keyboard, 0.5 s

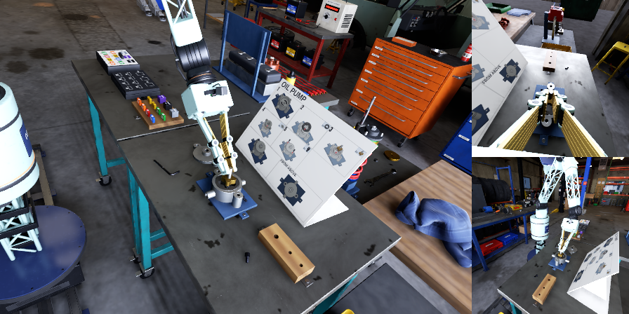R 58 527 641, 41 71 -58, -82 0 -58, 11. Base. Camera 631, 10 61 79, 99 -16 0

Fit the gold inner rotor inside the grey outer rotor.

> f21 x11
